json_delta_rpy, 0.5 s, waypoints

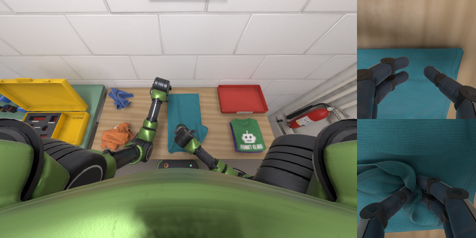R 315 -18 28, -1 0 -100, -99 -11 1, 0, tips 0 -9 147, 12 6 148, -12 4 148. L 577 88 113, 0 0 -100, 100 -3 0, 20, tips 0 19 146, 12 -18 146, -12 -18 146. Base. Head 0 66. Camera 92 0 839, 40 0 -91, 0 -100 0

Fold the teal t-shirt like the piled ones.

{"right": {"position": {"x": -0.1, "y": -4.6, "z": 12.6}, "rotation": {"roll": 3.2, "pitch": -0.4, "yaw": 0.0}, "thumb": {"thumb_x": 0.0, "thumb_y": 33.4, "thumb_z": -22.4}, "index": {"index_x": 0.0, "index_y": -27.3, "index_z": -16.3}, "middle": {"middle_x": 0.0, "middle_y": -28.3, "middle_z": -17.1}}, "left": {"position": {"x": -0.1, "y": 0.2, "z": -0.3}, "rotation": {"roll": 0.0, "pitch": -0.2, "yaw": -0.1}, "thumb": {"thumb_x": 0.0, "thumb_y": -0.1, "thumb_z": -0.1}, "index": {"index_x": 0.0, "index_y": -0.1, "index_z": 0.0}, "middle": {"middle_x": 0.0, "middle_y": -0.1, "middle_z": 0.0}}, "base": {"forward": -0.8, "left": 0.0, "turn_left": 0.0}}
